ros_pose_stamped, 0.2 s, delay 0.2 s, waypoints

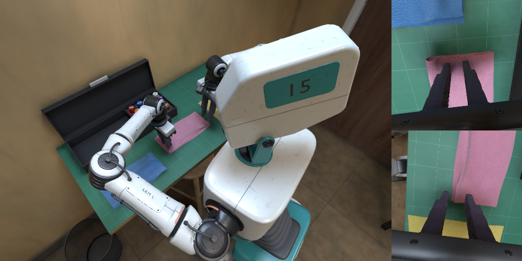R 367 -209 862, 6 11 -99, 98 -20 4, 30. L 450 -23 796, -1 -9 -100, 99 -12 0, 22. Base. Camera -20 366 1646, 38 -48 -79, -80 -60 -2
right_pose: {position: {x: 0.3669, y: -0.2090, z: 0.8619}, orientation: {x: -0.774, y: -0.630, z: -0.060, w: 0.025}}
right_gripper: {position: 0.0302}
left_pose: {position: {x: 0.4502, y: -0.0227, z: 0.7956}, orientation: {x: 0.749, y: 0.661, z: -0.032, w: 0.031}}
left_gripper: {position: 0.0222}
base: {forward: 0.0000, left: 0.0000, turn_left: 0.000}

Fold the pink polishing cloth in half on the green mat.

right_pose: {position: {x: 0.3670, y: -0.2089, z: 0.8619}, orientation: {x: -0.774, y: -0.630, z: -0.060, w: 0.025}}
left_pose: {position: {x: 0.4435, y: -0.0193, z: 0.8207}, orientation: {x: 0.744, y: 0.667, z: -0.034, w: 0.030}}
left_gripper: {position: 0.0223}
base: {forward: -0.0002, left: 0.0000, turn_left: 0.000}
